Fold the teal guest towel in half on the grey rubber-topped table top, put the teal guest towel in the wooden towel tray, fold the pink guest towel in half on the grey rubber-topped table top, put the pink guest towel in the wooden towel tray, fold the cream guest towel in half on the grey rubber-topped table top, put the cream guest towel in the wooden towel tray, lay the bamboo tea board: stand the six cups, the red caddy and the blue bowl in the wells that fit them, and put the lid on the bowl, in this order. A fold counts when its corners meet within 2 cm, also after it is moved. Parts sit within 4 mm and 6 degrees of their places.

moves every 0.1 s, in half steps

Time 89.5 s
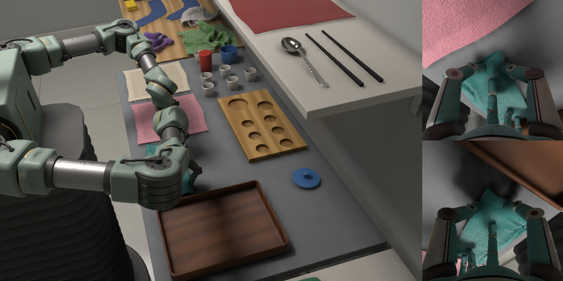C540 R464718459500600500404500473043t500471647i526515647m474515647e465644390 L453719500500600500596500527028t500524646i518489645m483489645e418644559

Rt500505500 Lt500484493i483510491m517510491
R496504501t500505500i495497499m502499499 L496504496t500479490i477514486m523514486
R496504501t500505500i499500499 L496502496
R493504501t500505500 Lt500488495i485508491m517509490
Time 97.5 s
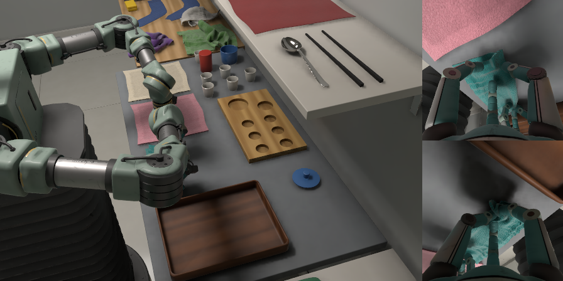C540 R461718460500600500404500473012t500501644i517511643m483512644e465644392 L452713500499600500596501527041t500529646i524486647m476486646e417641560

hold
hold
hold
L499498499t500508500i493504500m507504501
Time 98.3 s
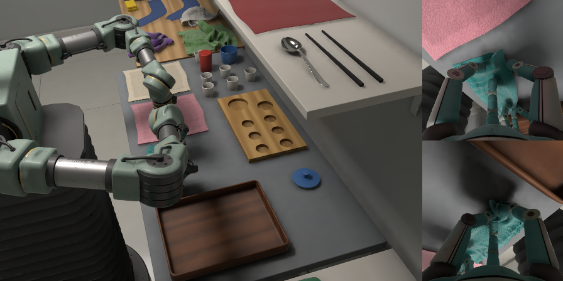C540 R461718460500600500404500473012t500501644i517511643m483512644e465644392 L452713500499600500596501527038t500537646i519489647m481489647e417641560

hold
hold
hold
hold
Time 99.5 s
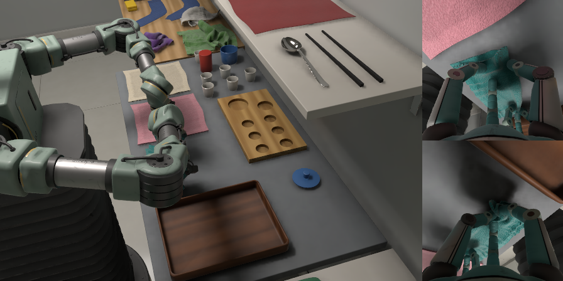C540 R461718460500600500404500473012t500501644i517511643m483512644e465644392 L450717498499600500596501527038t500538646i518489647m481489647e418643559

hold
L499504499501500499500
hold
hold
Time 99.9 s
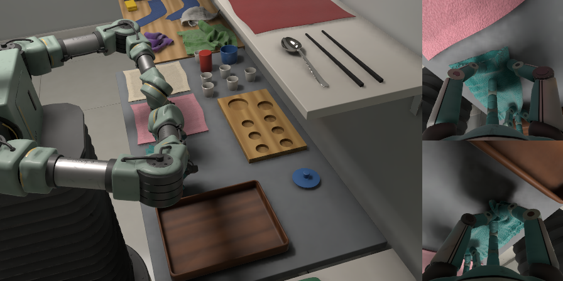C540 R461718460500600500404500473012t500501644i517511643m483512644e465644392 L450718498500600500596500527038t500538646i518489647m482489646e418644558

L497498500
hold
hold
L497500500
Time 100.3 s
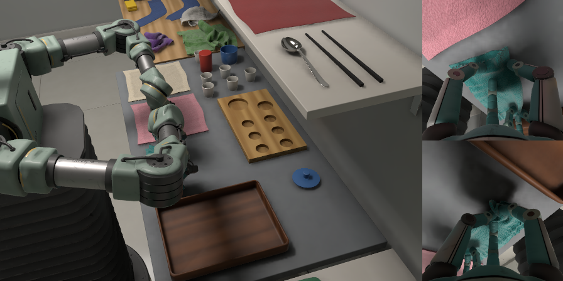C540 R461718460500600500404500473012t500501644i517511643m483512644e465644392 L450718498500600500596500527037t500538646i518489647m482489646e418644558

hold
L499502499
L499502499
L499502499
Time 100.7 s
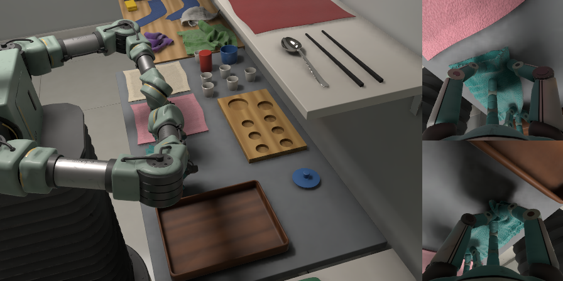C540 R461718460500600500404500473012t500501644i517511643m483512644e465644392 L450718498500600500596500527037t500538646i518490647m482489646e418644558

L497502500
hold
hold
hold
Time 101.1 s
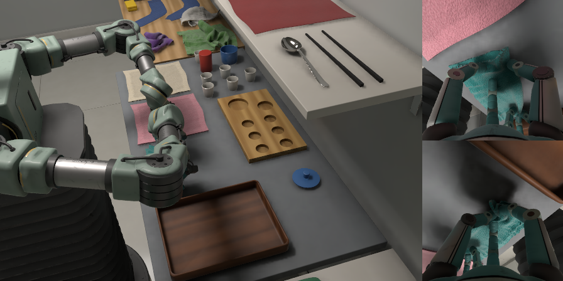C540 R461718460500600500404500473012t500501644i517511643m483512644e465644392 L450718498500600500596500527037t500538646i518490647m482489646e418644558

L499502499
hold
hold
L497502500
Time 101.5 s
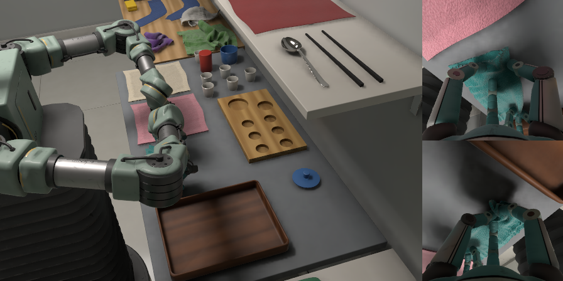C540 R461718460500600500404500473012t500501644i517511643m483512644e465644392 L450719498500600500596500527037t500538646i519490647m482489646e418644558

hold
hold
Lt500492502
Lt500489501
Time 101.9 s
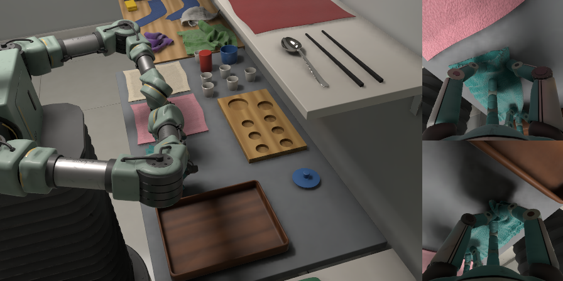C540 R461718460500600500404500473012t500501644i517511643m483512644e465644392 L450719498500600500596500527035t500535648i518490647m482489646e418644558

Lt500487499
Lt500484497
Lt500484496
Lt500486497
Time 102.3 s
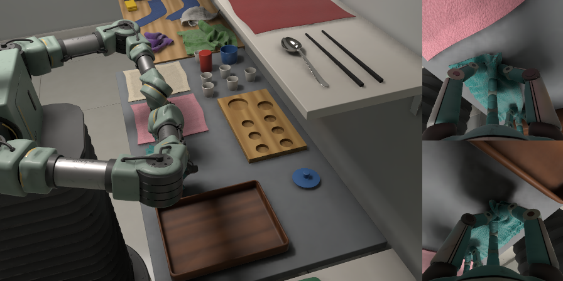C540 R461718460500600500404500473012t500501644i517511643m483512644e465644392 L450719498500600500596500527024t500517645i518490647m482489646e418644558

Lt500486496
Lt500486495
Lt500486494
Lt500486494
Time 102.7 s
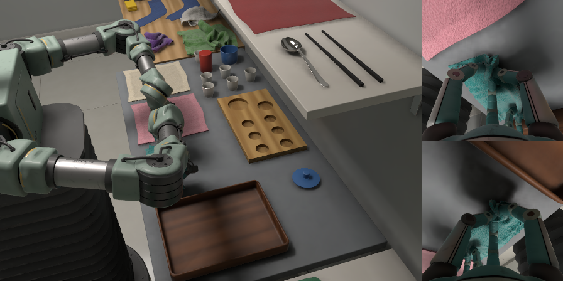C540 R461718460500600500404500473012t500501644i517511643m483512644e465644392 L450719498500600500596500527018t500507643i518488647m482488646e418644558

Lt500486493
Lt500486493
hold
hold
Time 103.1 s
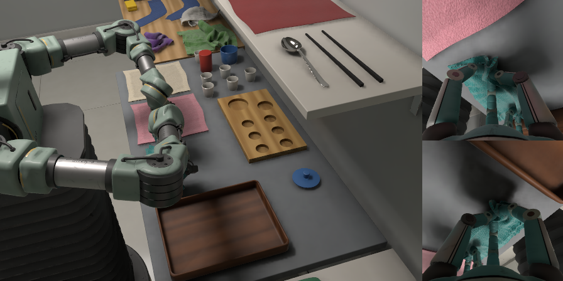C540 R461718460500600500404500473012t500501644i517511643m483512644e465644392 L450719498500600500596500527015t500501641i518486647m482487647e418644558

Li495506500m505506500
Li496506501m504506501
Li495506500
Li493507499m506506499
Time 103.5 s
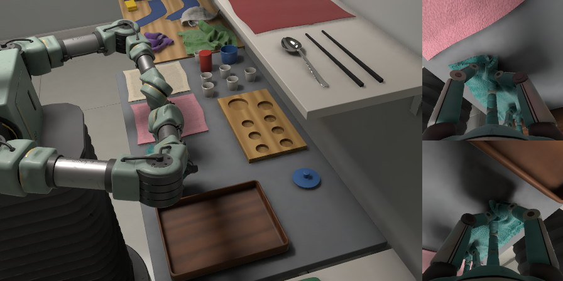C540 R461718460500600500404500473012t500501644i517511643m483512644e465644392 L450718498500600500596500527013t500500641i517488649m482488649e418644558

Lm508506498
Lm508506498
hold
hold
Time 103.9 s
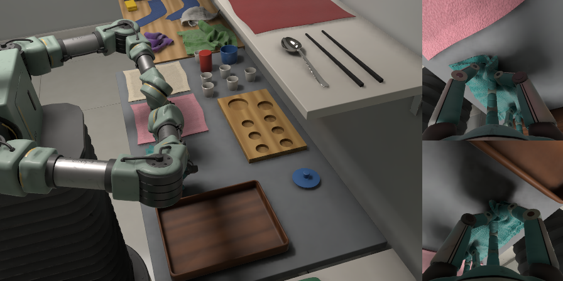C540 R461718460500600500404500473012t500501644i517511643m483512644e465644392 L450718498500600500596500527012t500500641i517488649m482488649e418644558

hold
R494494500 L499498499
R492490497 L499490499
R489478496 L495478497
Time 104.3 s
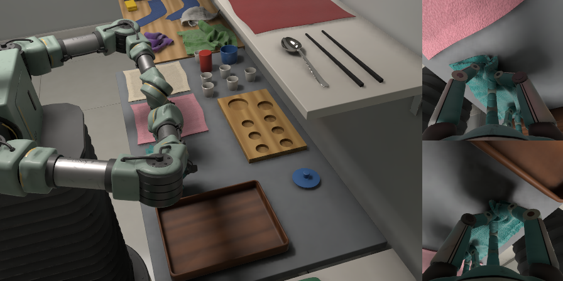C540 R461718460500600500404500473012t500501644i517511643m483512644e465643392 L450717497500600500596500527012t500499641i516488649m483488649e418644558

R488466495 L492466497
R486452496 L487452498
R486444496 L487444498
R486440496 L486438496
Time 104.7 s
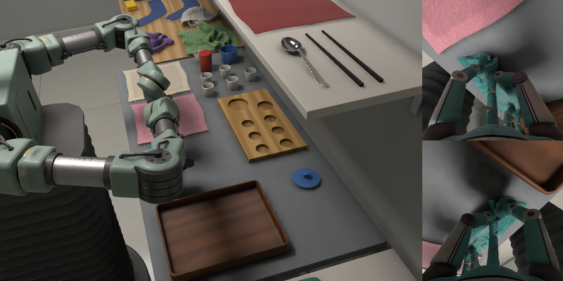C540 R459711459501600500404500473012t500501644i517511643m483512644e465640391 L448711497500600500596500527011t500499640i516488649m484488649e418640559

R489438496 L489438496
R490440498 L492438499500502500500
R493440501499502501500 L494440502
R493440504499504501500 L500440506500506500500
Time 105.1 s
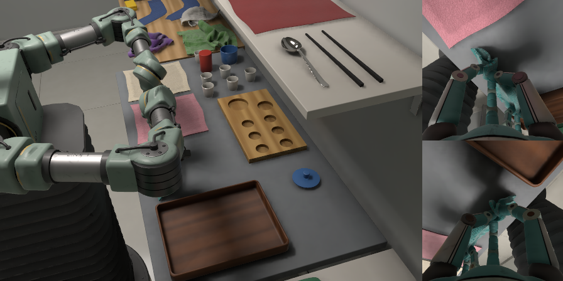C540 R458702459500600500404500473012t500501644i517511643m483512644e465634390 L448702497500600500596500527011t500499640i516488649m484488649e418634560

R494440508500508500500 L505440512500508500500
R495444512500512500500m521485487 L510442515500512500500
R496446514500514500500 L514444519500514500500
R498450515500516500500 L517450519500516500500
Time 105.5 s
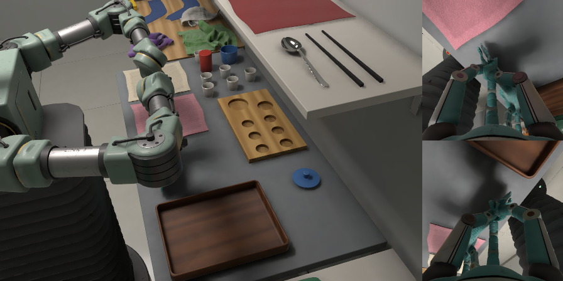C540 R457693461500600500402500479012t500501644i517511643m483512644e465629392 L449693499500600500598500521011t500499640i515488649m484488649e416628561

R496454514500514500500 L519454518500516500500
R496464511500512500500 L513464515500512500500
R497474508 L509474510500508500500
R498484504500506500500 L504484504
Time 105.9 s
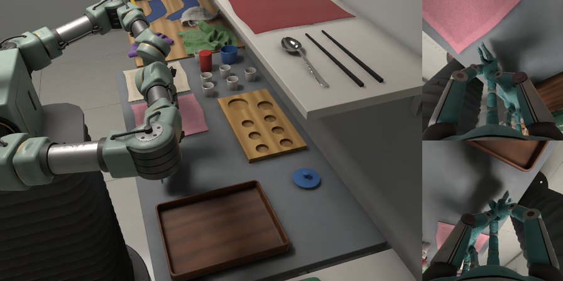C540 R457688463500600500401500485012t500501644i517510643m483513644e465625393 L452688502500600500599500514011t500499640i515487649m483489649e415623561

hold
L500494500
hold
hold
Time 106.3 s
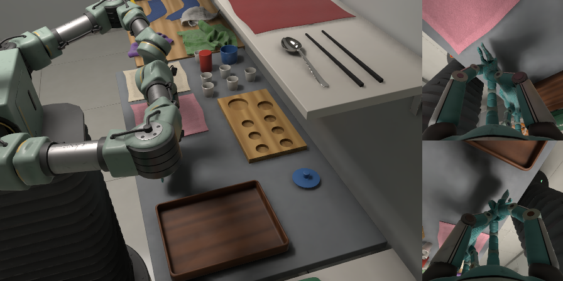C540 R457688463500600500401500486012t500501644i517510643m483513644e465625394 L452687502500600500599500514011t500499640i515487649m483489649e415623561

L497498500
hold
hold
hold
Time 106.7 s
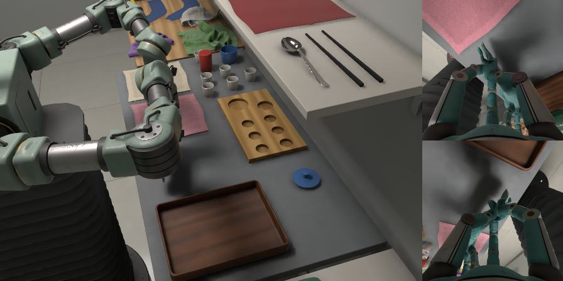C540 R457688463500600500401500486012t500501644i517510643m483513644e465625394 L452687502500600500599500514011t500499640i515487649m483489649e415623561

hold
hold
hold
hold
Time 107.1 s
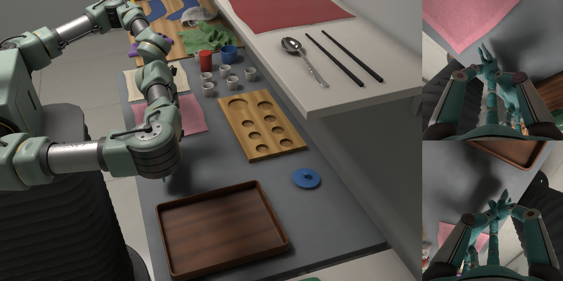C540 R457688463500600500401500486012t500501644i517510643m483513644e465625394 L452687502500600500599500514011t500499640i515487649m483489649e415623561

hold
hold
R497494505500504500500 L502494506500504500500
R496492511500508500500 L506492513500508500500
